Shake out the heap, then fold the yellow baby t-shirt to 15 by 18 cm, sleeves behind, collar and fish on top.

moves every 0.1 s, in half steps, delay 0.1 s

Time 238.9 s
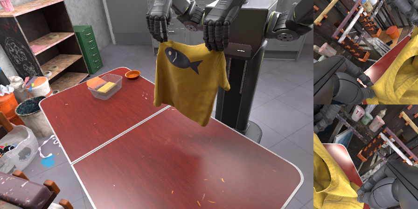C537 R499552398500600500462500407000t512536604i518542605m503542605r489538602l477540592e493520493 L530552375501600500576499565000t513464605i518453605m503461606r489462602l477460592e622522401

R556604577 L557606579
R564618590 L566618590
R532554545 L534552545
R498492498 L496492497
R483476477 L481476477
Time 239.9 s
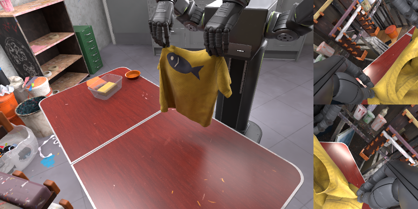C537 R502559402500600500462500407000t512536604i518542605m503542605r489538602l477540592e491521497 L533559379501600500577499564000t513464605i518453605m503461606r489462602l477460592e626523399

L500500500
hold
hold
hold
hold
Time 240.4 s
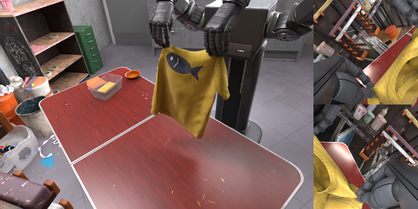C537 R502559402500600500462500407000t512536604i518542605m503542605r489538602l477540592e491521497 L533559379501600500577499564000t513464605i518453605m503461606r489462602l477460592e626523399

hold
hold
hold
hold
hold
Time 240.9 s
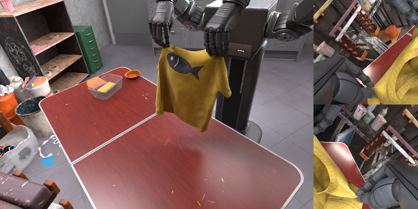C537 R502559402500600500462500407000t512536604i518542605m503542605r489538602l477540592e491521497 L533559379501600500577499564000t513464605i518453605m503461606r489462602l477460592e626523399

hold
hold
hold
hold
hold
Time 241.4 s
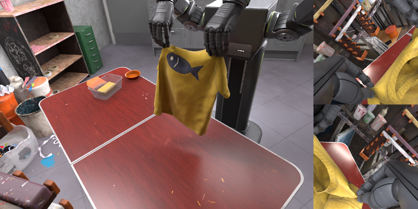C537 R502559402500600500462500407000t512536604i518542605m503542605r489538602l477540592e491521497 L533559379501600500577499564000t513464605i518453605m503461606r489462602l477460592e626523399

hold
hold
hold
hold
hold
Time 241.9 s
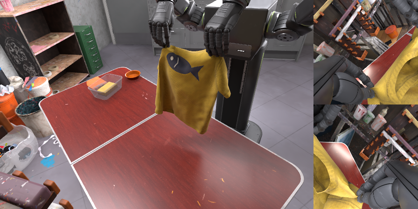C537 R502559402500600500462500407000t512536604i518542605m503542605r489538602l477540592e491521497 L533559379501600500577499564000t513464605i518453605m503461606r489462602l477460592e626523399

hold
hold
hold
hold
hold
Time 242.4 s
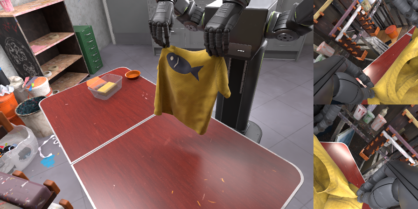C537 R502559402500600500462500407000t512536604i518542605m503542605r489538602l477540592e491521497 L533559379501600500577499564000t513464605i518453605m503461606r489462602l477460592e626523399

hold
hold
hold
hold
hold
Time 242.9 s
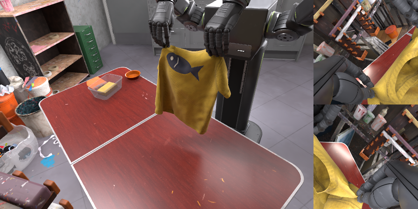C537 R502559402500600500462500407000t512536604i518542605m503542605r489538602l477540592e491521497 L533559379501600500577499564000t513464605i518453605m503461606r489462602l477460592e626523399

hold
hold
hold
hold
hold
hold
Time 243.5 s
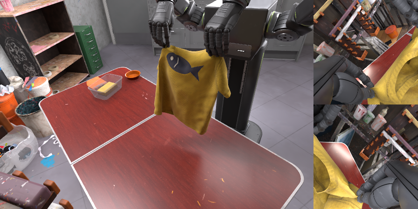C537 R502559402500600500462500407000t512536604i518542605m503542605r489538602l477540592e491521497 L533559379501600500577499564000t513464605i518453605m503461606r489462602l477460592e626523399

hold
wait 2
R506502513 L508500513
R515504524 L515502524
R523506538 L523506538
R529506549 L527508548
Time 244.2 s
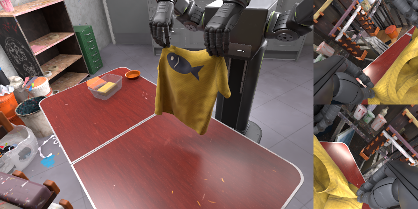C537 R502559403500600500462500407000t512536604i518542605m503542605r489538602l477540592e490520498 L534559380500600500577499564000t513464605i518453605m503461606r489462602l477460592e627523399

R532508557 L532510555e533492511
R535510562 L535510562e534490515
R537512566e499490548 L539510566e536490515
R539512568 L541510569e536490515
R539512568500500500500 L541510569500502500500e534492513
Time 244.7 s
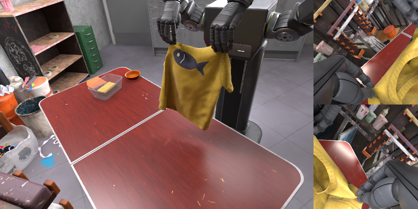C537 R508561413500600500462500407000t512536604i518542605m503542605r489538602l477540592e489519506 L540561390500600500577500564000t513464605i518453605m503461606r489462602l477460592e634521401

R541512569 L539512566e532492513
R537510564 L537512564e530494515
R536510560 L536510560e526494514
R531508553 L531508553
R526508544 L526508544
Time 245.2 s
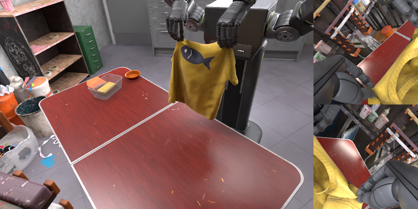C537 R515564425500600499462499407000t512536604i518542605m503542605r489538602l477540592e489518515 L547564402500600500577500564000t513464605i518453605m503461606r489462602l477460592e640520404

R512514526 L514514526
R501520508 L503520508
R491528495e484516486 L491528493
R486536486e475524476 L484534486
R483540481e473528474 L481540481
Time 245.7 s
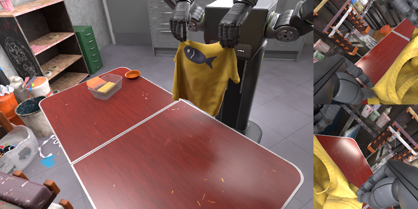C537 R518567430500600500462500407000t512536604i518542605m503542605r489538602l477540592e489518518 L549566407500600500577500564000t513464605i518453605m503461606r489462602l477460592e642520405

R479544479e477524474 L479544479
R477548476 L477548476
R475550474 L475550474
R472552470 L474554470
R470554467 L470554467
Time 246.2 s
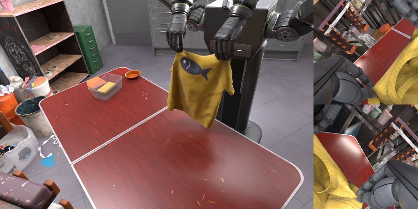C537 R513575425500600500462500407000t512536604i518542605m503542605r489538602l477540592e484523513 L545575402500600500577499564000t513464605i518453605m503461606r489462602l477460592e637522401

R469556465 L469556465e462516480
R467556465 L469556465e460518482
R467556463 L467556465e460518482
R465558463 L467558463
R465556463 L465558461
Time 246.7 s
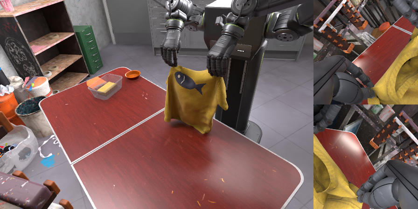C537 R507586419500600500462500407000t512536604i518542605m503542605r489538602l477540592e481527507 L539586395501600500577499564000t513464605i518453605m503461606r489462602l477460592e630525398

R465556463e491526464 L465556461
R465554461e493524463 L465554461
R465552461 L465552461
R465550461 L467550461
R467548463 L467548463
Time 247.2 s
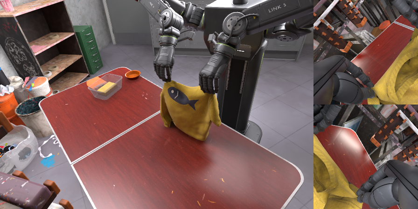C537 R500597411500600500462500407000t512536604i518542605m503542605r489538602l477540592e480532500 L532597388501600500577499564000t513464605i518453605m503461606r489462602l477460592e622530394

R469544463 L469544463
R471540465 L471542465
R472536468 L472536468e473544480
R474532470 L474534470e475544480
R477530474e491536476 L478528473
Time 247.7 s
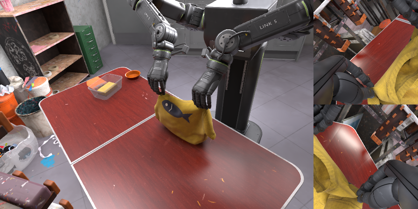C537 R494606404500600500462500407000t512536604i518542605m503542605r489538602l477540592e478538493 L525606380501600500577499564000t513464605i518453605m503461606r489462602l477460592e615536391

R481524477e488538482 L481524477
R486516486 L488516486
hold
L498502498
hold
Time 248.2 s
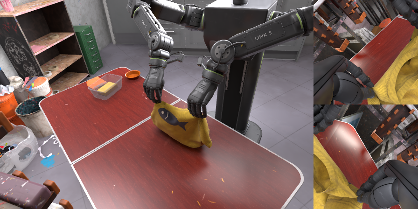C537 R490610399500600500462500407000t512536604i518542605m503542605r489538602l477540592e477543490 L521610376500600500577500564000t513464605i518453605m503461606r489462602l477460592e612541389

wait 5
R502498500
hold
hold
hold
R502498502 B501500500
B508500500
B519500500
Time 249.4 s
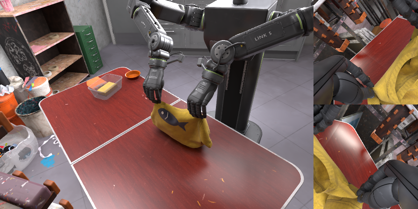C537 R490610399500600500462500407000t512536604i518542605m503542605r489538602l477540592e477544490 L521610376500600500577500564000t513464605i518453605m503461606r489462602l477460592e612542388

B528500500
B530500500
B522500500
hold
hold
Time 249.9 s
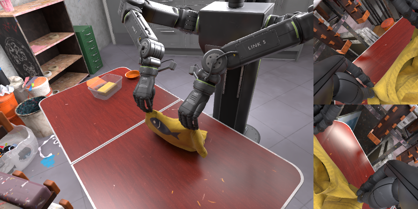C537 R482611388500600501462501407000t512536604i518542605m503542605r489538602l477540592e470544480 L513611365501600501577499564000t513464605i518453605m503461606r489462602l477460592e604542379

hold
hold
hold
hold
hold
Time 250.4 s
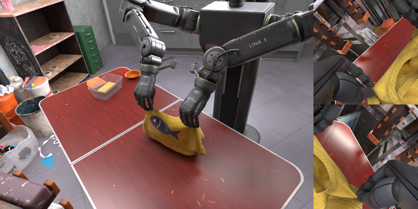C537 R483611389500600500462500407000t512536604i518542605m503542605r489538602l477540592e470544480 L514611366500600500577500564000t513464605i518453605m503461606r489462602l477460592e604542379

hold
hold
hold
hold
hold
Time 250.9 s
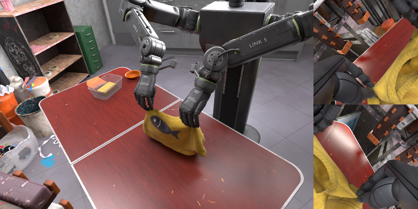C537 R483610389500600500462500407000t512536604i518542605m503542605r489538602l477540592e470544480 L514610366500600500577500564000t513464605i518453605m503461606r489462602l477460592e604542379

hold
hold
hold
hold
hold
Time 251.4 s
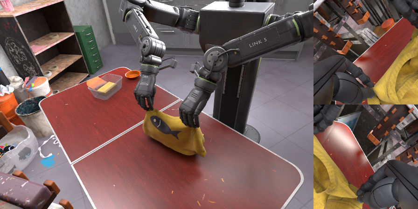C537 R483610389500600500462500407000t512536604i518542605m503542605r489538602l477540592e470544480 L514610366500600500577500564000t513464605i518453605m503461606r489462602l477460592e604542379

hold
R497506495 L497506495
R492516489 L492516489
R487524480 L487524480500498500500
R483532475500502500500 L483530475
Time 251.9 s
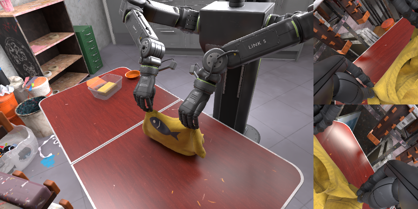C537 R482611388500600500462500407000t512536604i518542605m503542605r489538602l477540592e470544480 L513612365500600500577500564000t513464605i518453605m503461606r489462602l477460592e604542379

R480536471 L480536471
R478540469 L476540468
R475542466 L475544464500498502500
R473546462500502500500 L473546462500496502500
R474550460 L473550462
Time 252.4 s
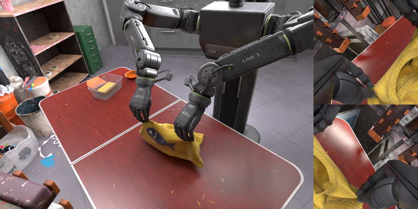C537 R478619382500600500461500408000t512536604i518542605m503542605r489538602l477540592e470549474 L509619359500600501576499565000t513464605i518453605m503461606r489462602l477460592e599548377

R472552459498504502500e515540456 L472552459498496500500e455544502
R472554459498504502500 L472554459e455546504
R470556459 L472556459e453550505
R472556459 L472556459498498502500
R472556459 L472556459
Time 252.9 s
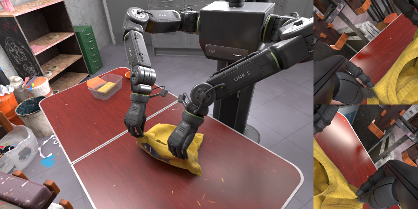C537 R472629374500600500459500409000t512536604i518542605m503542605r489538602l477540592e472557467 L503629351501600500575499566000t513464605i518453605m503461606r489462602l477460592e591556377

R471554461 L471554461
R473554464 L473554464
R475552464 L475550466
R477550466 L477550466e462574513
R478546471 L478546469e465576517
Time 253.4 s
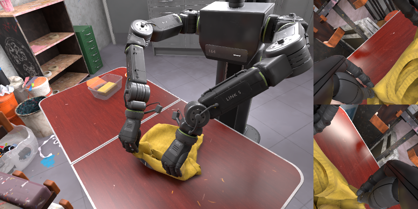C537 R466640366500600500459500409000t512536604i518542605m503542605r489538602l477540592e476568459 L498640344500600500575500566000t513464605i518453605m503461606r489462602l477460592e584568379

R480542473 L482542473e465570519
R483536477 L483536475e464558525
R487532480 L487530480
L492522487
R497512493
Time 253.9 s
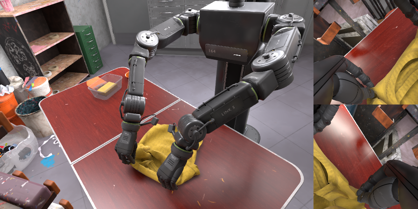C537 R462648361500600500459500409000t512536604i518542605m503542605r489538602l477540592e481577454 L494648338500600500575500566000t513464605i518453605m503461606r489462602l477460592e577579382

hold
hold
hold
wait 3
R503496505 L505496505
hold
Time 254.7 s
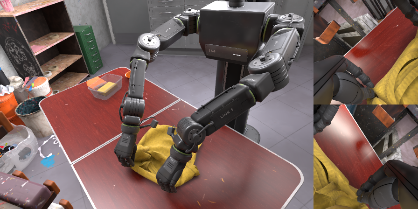C537 R462649360500600500459500409000t512536604i518542605m503542605r489538602l477540592e483580452 L493649337500600500575500567000t513464605i518453605m503461606r489462602l477460592e576581384

hold
R503498505
hold
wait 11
Rt505530482i498483491m501492495r500504501l498503500 Lt504470482i498517492m502507495r500497500l499497501
Rt502508495i500502500m500505499r499513502l497511501 Lt501491495i499503498m500493499r499488501l497488501
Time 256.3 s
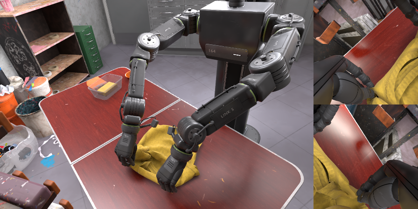C537 R462649361500600500459500409000t512536604i518542605m503542605r489538602l477540592e482579453 L493649338500600500575500567000t513464605i518453605m503461606r489462602l477460592e576581383

Rt501486500i500515500m500517500r499519501l499520501 Lt500513500i499489500m501482500r499477502l498478501
Rt500479501i500518500m501514500r500517500l501521500 Lt500520500i500486500m501482500r500483500l500483500
Rt501476501i499517498m501515500r501510499l502513499 Lt500524501i500485500m502486499l502487499
Rt500487500i499510499m500507500r501507499l501507499 Lt500513500i500492500m501491499r501494498
Rt500496500i500503500m500504500 Lt500504500i500498500m500495500r501496499
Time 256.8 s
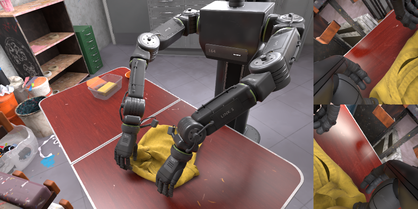C537 R462649361499600500459500409030t513517605i518561605m504560605r489558603l477562592e482579453 L493649338500600500575500567029t513482604i518438605m503442605r489442603l476439593e576581383

Rt500501500 Lt500499500
hold
Rr500501500
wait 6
R501488504 L504490503
R501476504 L506476503
R501464506500502498500 L506464503
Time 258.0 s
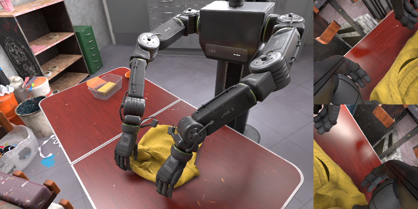C537 R462648361499600500459500409033t513517604i518562605m503562605r490562602l476564592e482579453 L493648338500600500575500567032t513483604i518438605m503438605r490438602l477437592e576581383

R501458506 L505458505502500500500
R501456508 L505458505
R503456507 L505456505
R503464507 L503464505
hold
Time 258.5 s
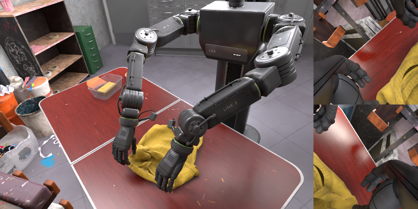C537 R462641361500600500459500409033t513517604i518562605m503562605r490562602l476564592e480575454 L494641338500600500575500567032t513483604i518438605m503438605r490438602l477437592e579576381

R501488504 L504488503
hold
hold
hold
R502486514500502500500 L513484508500496500500
R502474525500504500500e488466516 L524472516500494500500
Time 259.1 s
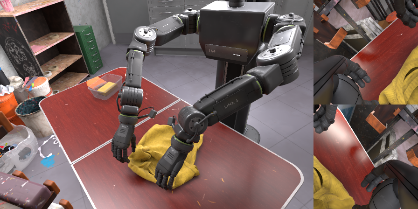C537 R462639362501600500459500409033t513517604i518562605m503562605r490562602l476564592e479573455 L494639338500600501575500567032t513483604i518438605m503438605r490438602l477437592e579575381

R504462539500506502500e478450529 L535458525498490500500
R507456550500508502500 L541454534498488500500
R509464560502510500500 L548462543500488500500e547440485
R513474567502510500500e466462552 L551476552500488500500e544444488
R516486573502510500500e464476555 L554488560500488500500
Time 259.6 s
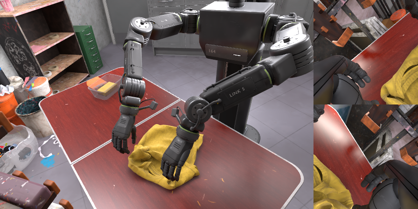C537 R463633368500600500455499411033t513517604i518562605m503562605r490562602l476564592e475564461 L500633342500600499571501571032t513483604i518438605m503438605r490438602l477437592e587566378

R519492580500508500500 L557496569500488498500
R524496584500508500500 L560498575502488498500
R525496589500508500500 L563498580502488498500
R531498591500508498500 L565500584502486500500e539470496
R533500592500508498500 L566502586500486500500
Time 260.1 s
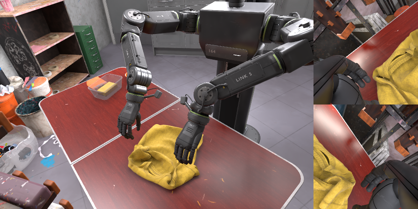C537 R466631383499600500450499414033t513517604i518562605m503562605r490562602l476564592e468559473 L510631354500600499565501576032t513483604i518438605m503438605r490438602l477437592e596557376

R535502594502508498500 L568502589500486500500
R537502594502508500500 L568502591500488498500
R537502592502508500500e475512563 L568502589502488498500e527486498
R540502589502508500500 L564502586502490498500e520488499
R538502584 L561502582502490498500e514488500
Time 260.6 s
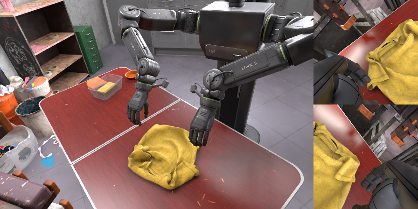C537 R472632400499600500445499416033t513517604i518562605m503562605r490562602l476564592e463557486 L523632371499600499558501582032t513483604i518438605m503438605r490438602l477437592e603553375

R537502578500506500500 L557504579500490498500e506494501
R535502568500506500500 L552504570500492498500e504496501
R532504557 L546504561500492498500e500498500
R523502540 L530502541e500496500
hold
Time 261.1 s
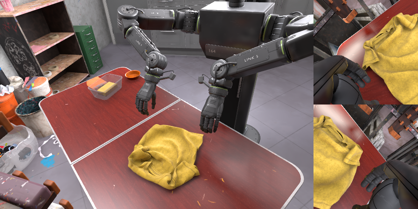C537 R479632414499600500442499419033t513517604i518562605m503562605r490562602l476564592e460559496 L533632385500600499553501585032t513483604i518438605m503438605r490438602l477437592e605551375

L509500509
R503500505
L504498503500500500500
hold
hold
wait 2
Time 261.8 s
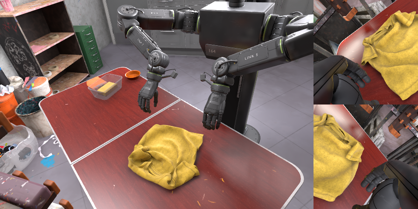C537 R481633417500600500441500419033t513517604i518562605m503562605r490562602l476564592e460559497 L536632388500600500552500586032t513483604i518438605m503438605r490438602l477437592e605551375

L500500500
R500500500
L500502500
L500500500
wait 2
R502498500
hold
R503502496500502500500 L498502502
R506508489 L492508503500498500500
R507514481500504500500 L483516504
R508520475 L475524504500496502500
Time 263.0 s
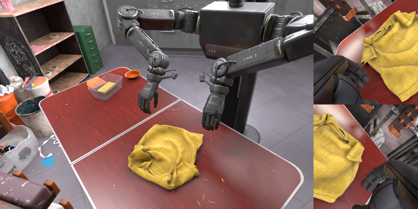C537 R481633416500600500441500419033t513517604i518562605m503562605r490562602l476564592e460560496 L535633388500600500551500586032t513483604i518438605m503438605r490438602l477437592e604551375

R510526471498504500500 L471530506498494502500
R511532469498504500500 L471534506498494502500
R510536471498506502500 L473538506498494502500
R510542475498506502500 L479542505498494502500
R509544483498506502500 L485546504498494502500e463534505
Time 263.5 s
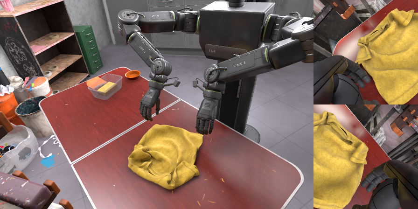C537 R482639410500600500438500421033t513517604i518562605m503562605r490562602l476564592e461563489 L529640389500600499548501588032t513483604i518438605m503438605r490438602l477437592e597556376

R508544489 L492546503e473532502
R507544495 L495546503e480530501
R506544499 L499544504e482530501
R504540499 L500540502
R502536500 L502536502
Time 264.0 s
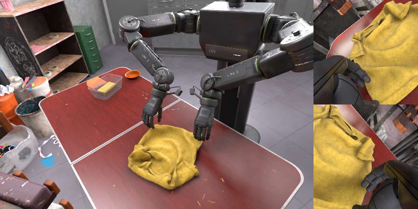C537 R483648408499600499437499423033t513517604i518562605m503562605r490562602l476564592e462568484 L527648389499600498546502589032t513483604i518438605m503438605r490438602l477437592e591562376

R502528500 L502528500
hold
hold
hold
L502500502
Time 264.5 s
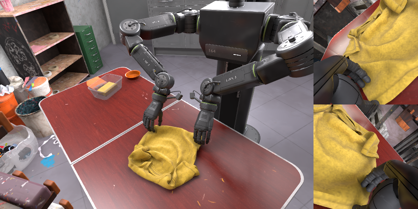C537 R483652408499600499437499423033t513517604i518562605m503562605r490562602l476564592e462572482 L527653389499600498546502589032t513483604i518438605m503438605r490438602l477437592e590566376

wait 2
R502500500 L502500500
R502502500 L502502500
R502506500 L502504500
R502506500 L502506500
R502508500 L502508500
R502508500 L502508502
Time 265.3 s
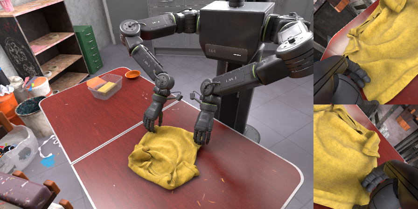C537 R484653408499600499437499423033t513517604i518562605m503562605r490562602l476564592e462572482 L527654389499600498546502589032t513483604i518438605m503438605r490438602l477437592e590566376

R500508500
R500508500
L500506500
Lm501500500
L500504500
R502504502
Li500501500
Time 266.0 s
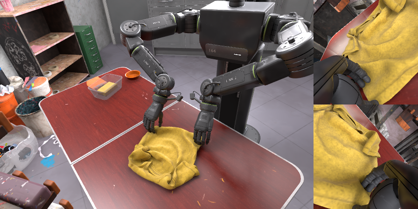C537 R484654408499600498437498423032t513517604i518561605m503562605r490562602l476564592e462573482 L527654389499600498546502589032t512483604i518438605m504438605r490438602l477437592e590567376

R502506502 Lt501501501
hold
L502506500
hold
Lm499500501
Lm499500500
Lm499500500
Lt501502500
Rt500505500i500496500m500495500r500495500l501496500 L502506500500498500500t501495500i500505500m500505500r500505500l500503500
R500506502500500500500 L502504500502498500500
Ri500495500m500495500r500495500 Li500505500l500503500
R502504502t500504500m500495500r500495500l500496500 L500506498502500500500t500495500i500506500m500505500r500505500l500504500
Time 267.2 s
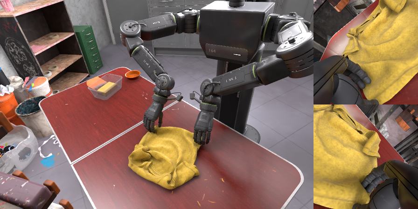C537 R484654408498600498437497423027t513520604i518560605m503559605r490559602l477561592e462573482 L527654389499600499546502589026t512481605i518442605m503442605r490442602l477439592e590567376

R502506502500500500500t500504500i500496500m500495500r500495500l500496500 Lt500495500m500505500r500505500l500505500
Ri500496500m500495500r500494500l500496500 L502504500t500495500i500506500m500505500r500505500l500506500
Rt500504500i500496500m500495500r500494500l500494500 Lt500495500i500506500m500505500r500505500l500506499
Rt500504500i500496500m500495500r500494500l500494500 Lt500495500i500506500m500505500r500505500l500506499
Rt500504500i500496500m500495500r500494500l500494500 L502506500t500494500i500506500m500505500r500505500l500506500
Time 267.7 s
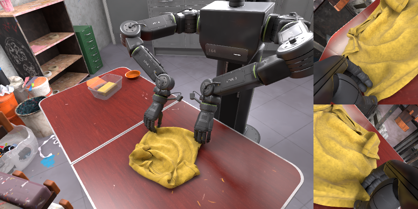C537 R483654408498600497437496423017t513525604i518556605m503552605r490551602l477555592e462573482 L527654389499600499546501589013t512475605i518449606m503449605r490448602l476446592e590567376

Rt500504500i500496500m500495500r500494500l500494500 Lt500494500i500507500m500505500r500505500
Rt500504500i500496500m500494500r500494500l500494500 Lt500494499i500507499m500505500r500505500l501505500
Rt499505500i500496500m500494500r500494500l500494499 L502506500t500493499i500508498m500505500r500505500l501506500
Rt499505500i500496500m500494499r500494499l500494499 L502504500t500493500i500507498m500506500r500505500l500506500
Rt500505500i500496500m500494499l500494500 Lt501498500m500506500r500505500l500505500
